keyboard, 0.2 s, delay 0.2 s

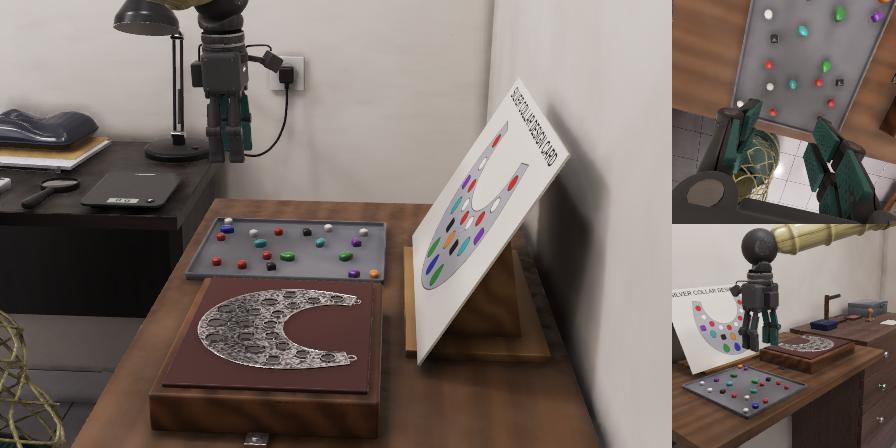R -158 374 1342, 4 100 -1, -8 0 -100, 58. Base. Camera 1380, 0 35 94, 100 -1 0

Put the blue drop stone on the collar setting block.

> a1 f37 w15 k1 e2 l3 x34
